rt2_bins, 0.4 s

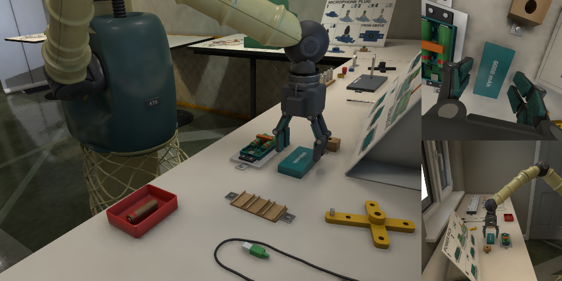R 788 53 46, 1 1 -100, 98 22 1, 76. Camera 1192 -510 388, -72 55 -42, 63 78 -6

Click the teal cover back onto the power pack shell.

0 128 128 110 128 128 128 82
